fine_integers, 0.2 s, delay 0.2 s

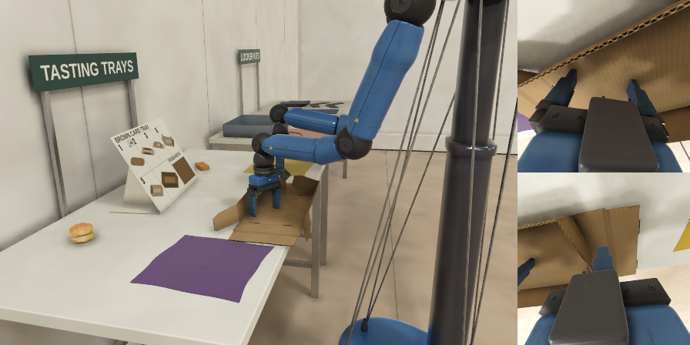R 498 -200 73, 0 0 -100, 5 -100 0, 0. L 490 48 15, 0 0 -100, -54 -84 0, 94. Base. Camera 114 1313 531, 29 -92 -28, -96 -29 -2
49838,-20041,7260,-31396,-754,2,0,49010,4777,1521,30164,-8763,-12,9400,0,0,0

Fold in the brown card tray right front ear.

48424,-16777,10533,-31399,-750,31,1400,49468,5650,4794,30118,-8915,-30,7900,12,5,2
